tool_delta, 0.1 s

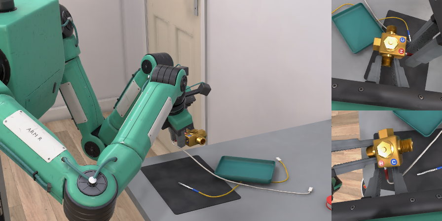R 12 628 1321, 10 92 37, 50 28 -82, 22. L 38 630 1368, 37 75 -55, -86 5 -51, 21. Camera 730, -1 38 92, 100 3 0

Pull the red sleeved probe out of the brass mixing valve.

R500500500500500500478 L501500499500501500479
